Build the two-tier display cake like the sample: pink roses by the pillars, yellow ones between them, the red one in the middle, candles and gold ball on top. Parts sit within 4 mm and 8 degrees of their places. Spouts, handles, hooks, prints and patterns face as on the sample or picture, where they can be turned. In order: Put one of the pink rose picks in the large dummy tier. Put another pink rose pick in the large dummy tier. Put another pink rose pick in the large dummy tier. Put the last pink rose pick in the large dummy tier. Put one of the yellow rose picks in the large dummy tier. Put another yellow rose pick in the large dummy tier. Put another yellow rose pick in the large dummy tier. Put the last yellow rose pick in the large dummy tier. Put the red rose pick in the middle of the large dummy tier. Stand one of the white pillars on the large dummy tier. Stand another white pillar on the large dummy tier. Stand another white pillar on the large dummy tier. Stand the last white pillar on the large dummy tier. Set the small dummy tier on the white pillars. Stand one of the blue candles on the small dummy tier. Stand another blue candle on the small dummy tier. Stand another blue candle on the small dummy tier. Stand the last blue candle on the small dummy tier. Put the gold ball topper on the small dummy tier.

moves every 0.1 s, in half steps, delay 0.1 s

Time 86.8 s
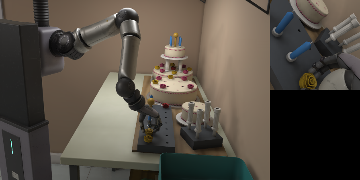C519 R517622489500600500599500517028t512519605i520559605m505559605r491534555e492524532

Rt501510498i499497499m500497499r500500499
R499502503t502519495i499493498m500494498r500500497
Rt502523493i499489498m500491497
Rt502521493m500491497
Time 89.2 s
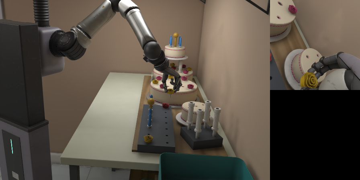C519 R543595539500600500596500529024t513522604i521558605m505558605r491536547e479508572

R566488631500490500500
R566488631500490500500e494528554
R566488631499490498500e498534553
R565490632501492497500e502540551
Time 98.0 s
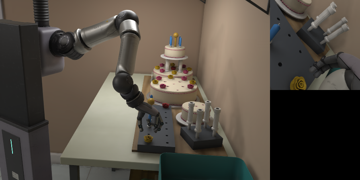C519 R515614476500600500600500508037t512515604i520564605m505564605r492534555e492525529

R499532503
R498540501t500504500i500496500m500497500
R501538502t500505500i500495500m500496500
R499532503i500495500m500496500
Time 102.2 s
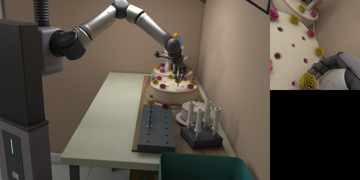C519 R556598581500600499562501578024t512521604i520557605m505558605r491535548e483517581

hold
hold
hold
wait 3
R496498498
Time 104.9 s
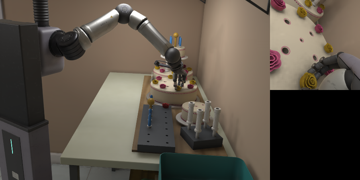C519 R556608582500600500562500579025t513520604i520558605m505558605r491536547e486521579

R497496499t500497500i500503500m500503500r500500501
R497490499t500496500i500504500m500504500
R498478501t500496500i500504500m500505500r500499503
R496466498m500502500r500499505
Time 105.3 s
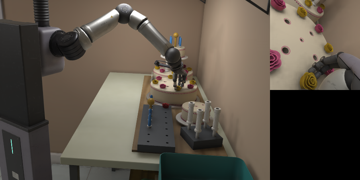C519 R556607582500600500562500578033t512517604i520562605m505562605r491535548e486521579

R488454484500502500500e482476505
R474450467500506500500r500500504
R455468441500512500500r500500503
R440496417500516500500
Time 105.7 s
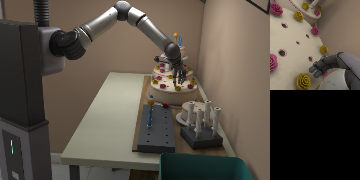C519 R554601579500600500563500577036t512515604i520564605m505564605r492534554e482516579

R432522404500516500500e495474470
R433540405500516500500
R444552422500514500500
R457558444498510501500
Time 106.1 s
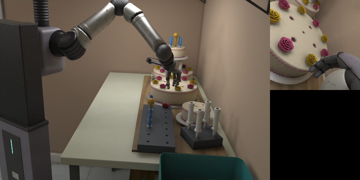C519 R544604564500600500570499571037t512515604i520564605m505563605r492534555e482512574

R474554467498506501500
R485546484
R491528494
R496514498
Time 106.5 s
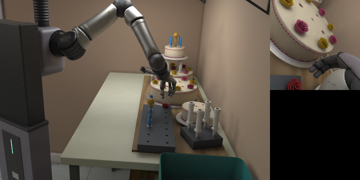C519 R540613558500600500573500569037t512515604i520564605m505563605r492534555e486515571

hold
R498500501
hold
hold
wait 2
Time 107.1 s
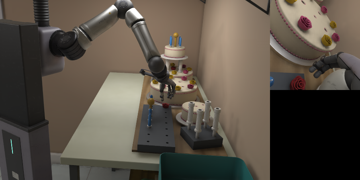C519 R539614558500600500573500569037t512515604i520564605m505563605r492534555e486515571

R499498503
hold
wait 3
R497508499
R497518499
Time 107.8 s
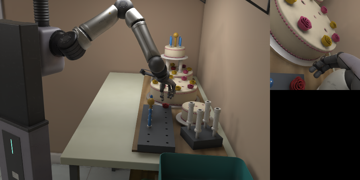C519 R540614558500600500573500569037t512515604i520564605m505563605r492534555e486515571

R497532499
R498540501t500504500i500496500m500497500
R498540501t500505500i500495500m500496500
R498532501
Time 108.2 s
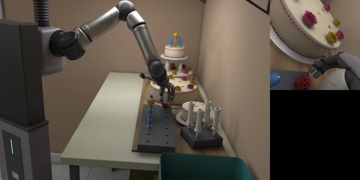C519 R540620558500600500573500569031t512517604i520561605m505561605r492534555e489519569

R497520499t500504500i500495500m500496500
Rt500499500i500498500m500496500
Ri499500500m500501500
Rt501508498i499497499m500498499
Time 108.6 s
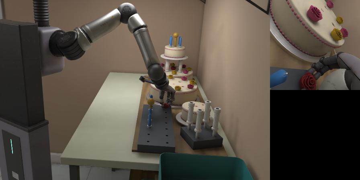C519 R539622558500600500573500569029t512517604i520558605m505558605r492534555e490520569

Rt502518496i499493498m500495498r500500498
Rt502523493i499490497m500491497
Rt502520494i499489497r500500498
Rt502520494i498488497m500490497r500500498
Rr500500498
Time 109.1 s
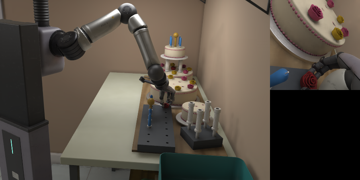C519 R539623558500600500573500569024t512521604i520558605m505558604r492534553e490520569

Rr500500498
R498492501r500500498e497500507
R498480501t502517496i499490498m500493498r500500498e492492510
R498464501t501514496i499492498m500494498r500500498
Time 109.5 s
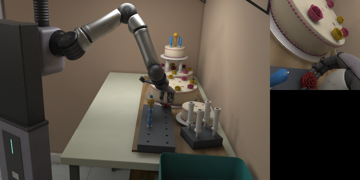C519 R539622558500600500573500569024t512521604i520558605m505557604r492534550e490520570

R498450501r500501498
R499434506r500501498
R501416513500498500500
R507406533500496500500
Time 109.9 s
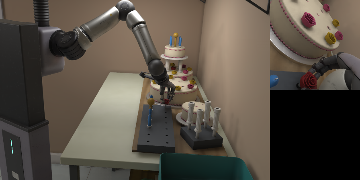C519 R540614558500600500573500569025t512521604i520558605m505558605r492535548e485514572

R515408561500492500500e451466538
R525422588500488500500e457482548
R532442610500484500500e468498551
R535460622500482500500e480510546
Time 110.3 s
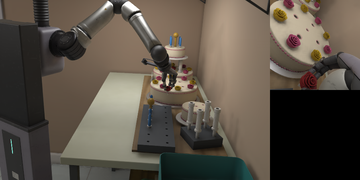C519 R543600568500600500569500572025t512521604i520558605m505558605r492535548e478510579

R535472627500480500500e487518544
R535480627500480500500e495528541
R535486627502480499500e501534539
R532494617502482499500
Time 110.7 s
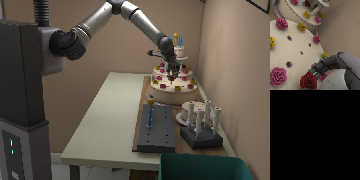C519 R549596589500600500561501579025t512521604i520558605m505558605r492535548e476514586

R528504603502486499500
R520514580500490500500
R513524551500492500500
R505522527
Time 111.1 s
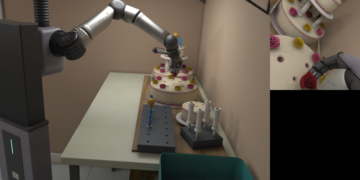C519 R554597605500600500555501584025t512521604i520558605m505558605r492535548e478520590

R502514511502498499500
hold
hold
hold
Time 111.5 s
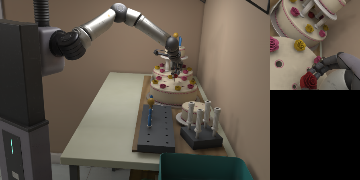C519 R555599607500600500553500585025t512521604i520558605m505558605r492535548e479521590

hold
R497498499
hold
R496498498
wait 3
R497508499
R497516499
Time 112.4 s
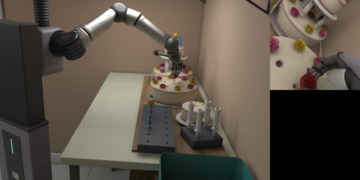C519 R555600607500600500553500585025t512521604i520558605m505558605r492535548e479521590

R497524499t500514497i500492498r500501499
R497526499
R498530501e508518505
R498532501e509522506
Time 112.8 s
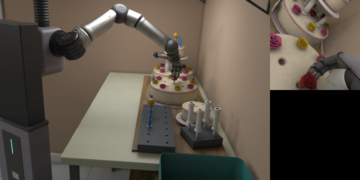C519 R555603607500600500553500585025t511520604i521557605m505558605r492536547e481523589

R498532501t502515496m500493498
R500528500t502518495i498492498m500492497
R499520498t503520494i498491498m500491497
Rt503521494i498490498
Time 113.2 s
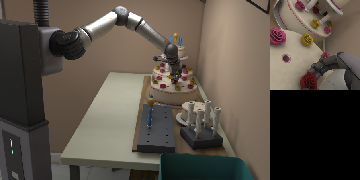C519 R555608607500600500553500585024t511521604i520557605m505557604r492536547e482526590

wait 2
R498504501t501511498i499495499m500495499
Rt500500499i500500499m500499500
R498502501t500499500i500502500m500501500
R497500499t500498500i500503500m500503500
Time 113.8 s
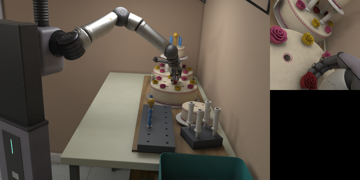C519 R555608607500600500553500585027t511519604i520558605m505558605r492536547e482526590

R497494499t500497500i500504500m500504500
R497488499t500497500i500504500m500504500
R497474499i500503500r500499502
R497462495t501501500i499500500r500498509
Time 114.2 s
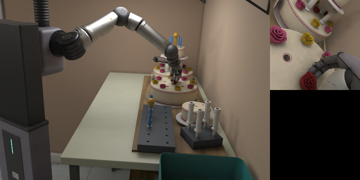C519 R555607607500600500553500585034t511516604i520563605m505562604r492536547e481525590

R498448475500504500500t502508500i499496500m500497500r500498508
R499440446500510500500t501502500i500498500m500498500r500499506
R501444412500518500500t501506499i500497500m500497500r500500501e491460475
R501454386500522500500t500497500i501500500m500500501r500500501e497462466
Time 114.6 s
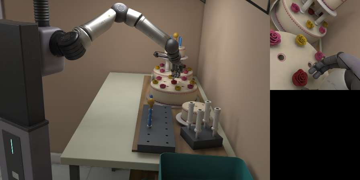C519 R555599600500600500557500582027t513521604i520560605m505560604r492534555e480519587

R500466370500524500500e503468460
R500472362500526500500i500501500
R501478360500526500500
R501480360500528500500
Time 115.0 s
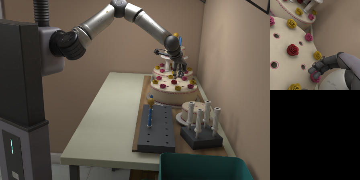C519 R555594578500600500568500573030t512518604i520561605m505561605r492534556e480514580

R501482360500528500500e517486449
R501482360498528501500e518492450
R499482361498526501500e519496448
R501484360497526499500e521500444
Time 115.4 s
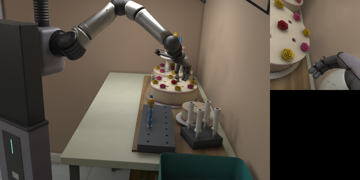C519 R556591555500600500579500562031t512518604i520561605m505561605r492534556e483512571

R501484360499526498500e522504441
R501484360500526500500
R501486360500528500500
R501488360500528500500
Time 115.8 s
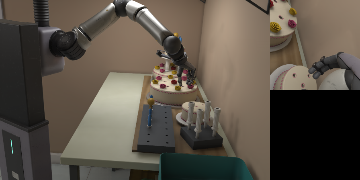C519 R556588532500600501587500549031t512518604i520561605m505561605r492534556e486512561

R502490361500528500500
R501492364500526500500e524528433
R500498377497524499500
R500506396497520499500
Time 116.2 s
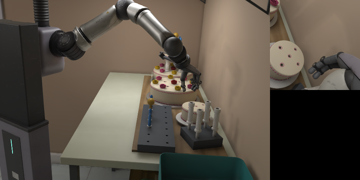C519 R556587510500600501593500536031t512518604i520561605m505561605r492534556e490516550

R500514425499514498500
R499520451500510500500
R498516475
hold
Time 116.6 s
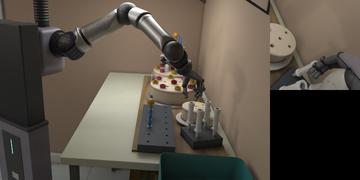C519 R557590499500600500596500529031t512518604i520561605m505561605r492534556e492519543

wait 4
R499500503
hold
hold
hold
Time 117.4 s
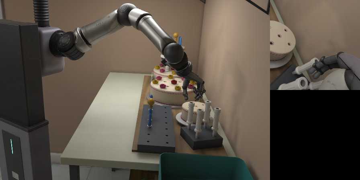C519 R557591499500600500596500529031t512518604i520561605m505561605r492534556e492520543

R499512503
R501524502t500503500i500496500m500495499
R501534502t500504501m500495500
R499532503i500496500m500495500
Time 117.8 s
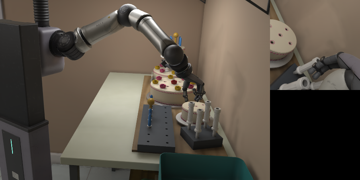C519 R557594499500600500596500529025t513520604i520558605m505557605r492534556e492521542

R499522503t500504500i500496500m500495500
Rt500505500i500496500m500495500
R498504501t500501500i500496500m500499500
Ri500495500m500501500
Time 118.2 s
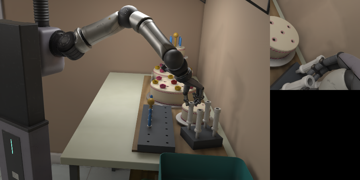C519 R557596499500600500596500529020t513522605i520554605m505554606r492534556e493522542

Rt501509497i499497499m500496498r500500499
R498502501t502518495i499494498m500492497r500500497
Rt502525491i498491496m499489495
Rt502523492i498490496
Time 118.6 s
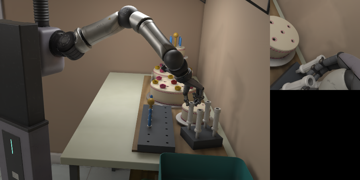C519 R557597499500600500596500529017t513524604i520553605m505554605r492534553e493522542

Rm499488495r500500498
Ri499490497r500500498
R498492501r500500498
R498478501
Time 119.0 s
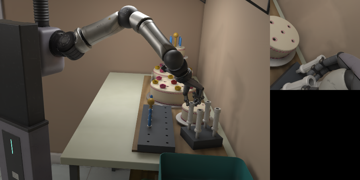C519 R557597499500600500596500529016t513524604i520553605m504553605r492534551e493522542

R498460501t501518494i498492497m500490496r500500498
R498442501t501515495i499494498m500491497
R498424511r500501498e491478523
R498406527500496500500r500501498e486472535
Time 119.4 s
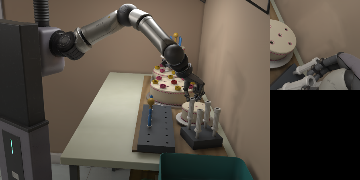C519 R557589499500600500596500529017t513524604i520553605m504554605r492534549e492519543

R502400556500494500500t500515495
R503410591500490500500
R503430617500486500500r500501499
R505448634500484500500e471472585
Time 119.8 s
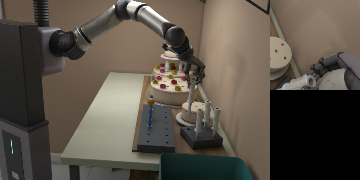C519 R558575511500600500594500533017t513524604i520553605m505554605r492535547e488513553

R505462642500484500500t501516495i498493498e471482585
R507472645500484500500t501518494i498492497m500489495e471488585
R505478646500484500500t501515496i498493498m500491496e469492579
R503482647500482500500i499493498e470496576
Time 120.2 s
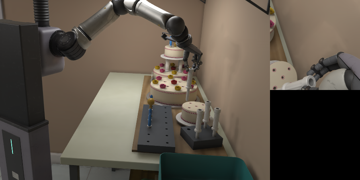C519 R559569534500600500591500542017t513524604i520553605m505553605r492536547e483510567

R503484647500482500500e470502571
R503486647500482500500e471506566
R505488646500482500500e473510562
R505488646500482500500e475514558
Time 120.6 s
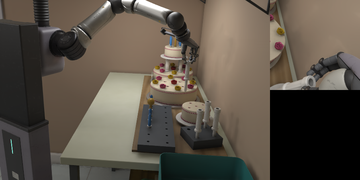C519 R561567558500600499586500551017t512524604i520553605m505553605r492536547e478510579

R505490646500484500500e478518554
R505492646502484499500e482520550
R505494646502484499500e484524546
R503496647502482499500e488526541
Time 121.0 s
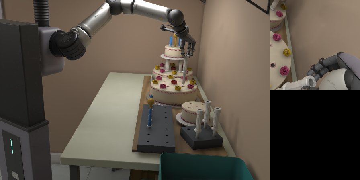C519 R562566582500600500581500559017t512524604i520553605m505553605r492536547e474513588

R503498647500482500500e495532536
R504502644500482500500e500536533
R503510635500484500500e507540529
R502520619502486499500
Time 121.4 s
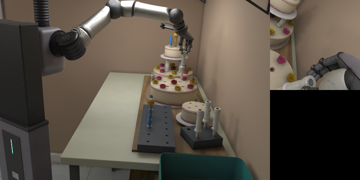C519 R563567606500600499575501566017t512524604i520553605m505553605r492536547e474519594

R501528592502490499500
R501532558502494499500
R500530531
hold
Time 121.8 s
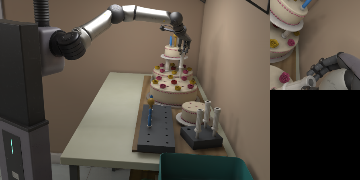C519 R564572618500600500572500570017t512524604i520553605m505553605r492536547e475524596

hold
hold
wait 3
R496496498
R495496496
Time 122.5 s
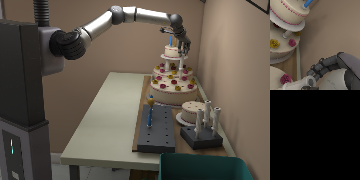C519 R564573618500600500572500570017t512524604i520553605m505553605r492536547e475524596

hold
hold
hold
R497504499
R496512498
